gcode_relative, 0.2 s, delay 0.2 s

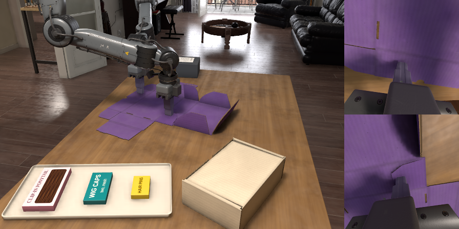R 383 -65 23, 1 1 -100, -1 -100 -1, 0. L 170 56 24, 0 0 -100, -1 -100 0, 0. Base. Camera 902 -964 552, -44 77 -46, 87 49 -1

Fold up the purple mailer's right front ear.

T1 G91 G1 X-19.9 Y2.2 Z20.0
T2 G91 G1 X-0.1 Y1.3 Z-4.9
